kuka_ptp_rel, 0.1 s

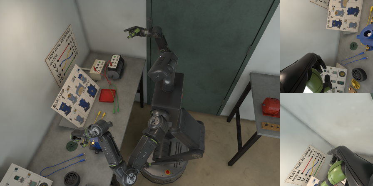R joints 10 61 55 132 66 -91 111, 379 -435 1264, 85 50 -17, 47 -86 -19, 72, tips 15 -12 123, 16 104 124, 6 46 85, -10 42 86, -23 43 90. L joints 61 69 -14 117 65 -101 -14, 442 416 1172, 28 50 -82, -87 49 0, 8, tips 17 -30 106, 18 -64 108, 6 -43 75, -10 -40 66, -21 -39 60. Torso joints 406. Base. Camera -5 792 2220, 15 -59 -80, -98 -21 -3

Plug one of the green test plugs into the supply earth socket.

R: GRIP(72.0)
R: SET_middle({middle_x 0.0, middle_y -0.9, middle_z -2.3})
L: GRIP(8.1)
